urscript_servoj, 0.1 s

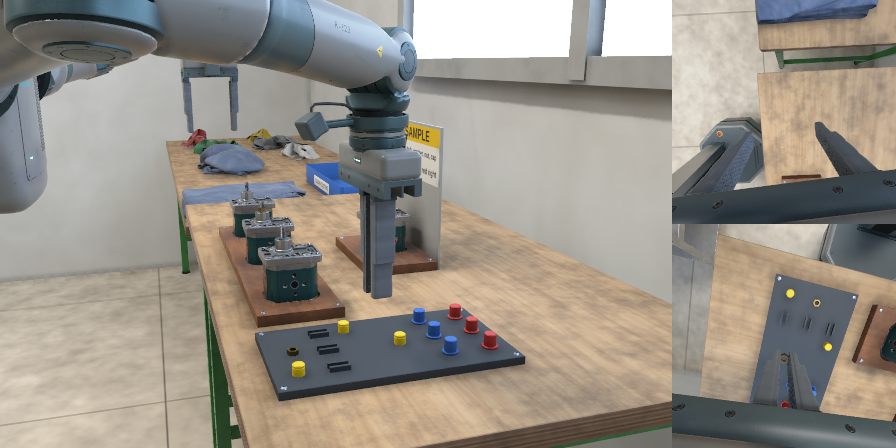R joints 113 64 -119 107 97 -79 34, 553 -427 108, 1 1 -100, -9 100 1, 12. L joints 105 81 -88 116 -80 105 -48, 449 491 214, 0 1 -100, 99 10 0, 95. Torso joints 721. Base. Camera 310 -1114 368, 26 93 -25, 96 -27 -1
servoj([1.9746, 1.1241, -2.0777, 1.8645, 1.6942, -1.3772, 0.5965]) # right
rq_move(231) # right
servoj([1.8408, 1.4111, -1.5344, 2.0286, -1.4032, 1.8275, -0.8297]) # left
rq_move(66) # left
set_torso([0.721])
set_base([0.000, 0.000, 0.0000])

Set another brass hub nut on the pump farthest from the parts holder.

servoj([1.9961, 1.0299, -2.0401, 1.9478, 1.7355, -1.4011, 0.5792]) # right
rq_move(255) # right
servoj([1.8396, 1.4107, -1.5351, 2.0273, -1.4040, 1.8261, -0.8308]) # left
set_base([0.000, 0.000, -0.0003])
